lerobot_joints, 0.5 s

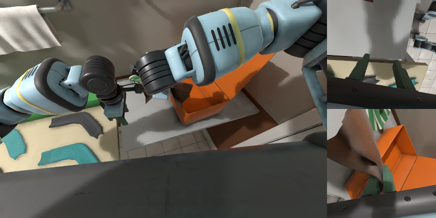R joints 133 15 -105 117 64 -93 29, 494 -50 998, 63 -18 -76, 73 -20 66, 8. L joints 99 36 -75 121 80 -101 -6, 409 127 919, 1 0 -100, -100 -2 -1, 50. Torso joints 415. Base. Head -6 57. Camera 179 -7 1308, 54 -5 -84, -10 -99 0
{"right_j1.pos": 132.9, "right_j2.pos": 14.7, "right_j3.pos": -104.8, "right_j4.pos": 117.1, "right_j5.pos": 64.0, "right_j6.pos": -93.0, "right_j7.pos": 28.9, "right_grip.pos": 7, "left_j1.pos": 99.2, "left_j2.pos": 35.8, "left_j3.pos": -75.2, "left_j4.pos": 121.0, "left_j5.pos": 80.5, "left_j6.pos": -100.9, "left_j7.pos": -6.3, "left_grip.pos": 45, "t1.pos": 415.2, "forward.pos": 0.0, "left.pos": 0.0, "turn_left.pos": 0.0, "pan.pos": -5.8, "tilt.pos": 57.2}

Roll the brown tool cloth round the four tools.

{"right_j1.pos": 132.9, "right_j2.pos": 14.7, "right_j3.pos": -104.8, "right_j4.pos": 117.0, "right_j5.pos": 63.9, "right_j6.pos": -93.0, "right_j7.pos": 28.9, "right_grip.pos": 6, "left_j1.pos": 99.2, "left_j2.pos": 35.8, "left_j3.pos": -75.2, "left_j4.pos": 120.9, "left_j5.pos": 80.5, "left_j6.pos": -100.9, "left_j7.pos": -6.4, "left_grip.pos": 45, "t1.pos": 415.3, "forward.pos": -1.4, "left.pos": -2.2, "turn_left.pos": -3.1, "pan.pos": -5.8, "tilt.pos": 57.2}
